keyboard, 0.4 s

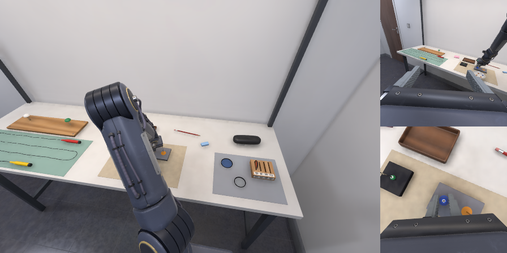R -207 670 583, -17 88 45, 94 0 35, 22. L -411 405 -52, -33 13 94, 94 1 33, 110. Camera 1509, 0 66 75, 100 0 0

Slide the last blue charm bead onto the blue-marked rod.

R> r39 s2 x5
